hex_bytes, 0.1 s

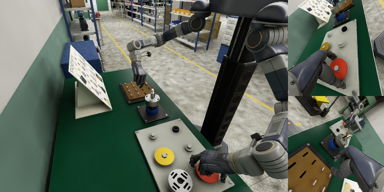R -35 470 787, -18 98 -9, 47 1 -88, 11, tips 15 29 124, 16 65 125, 7 44 73, -10 40 65, -21 39 59. L 233 545 287, 0 100 0, 81 0 -59, 92, tips 15 7 125, 24 -100 126, 6 -100 125, -10 -40 66, -22 -39 60. Base. Camera 564, -1 58 82, 100 1 0

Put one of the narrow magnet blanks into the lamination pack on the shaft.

8227C68A78267E086DEB380A83A7F680A7C17F68008008008008008008008008008008008008008008000CF800800800800800800800800800800800800800800800800800800
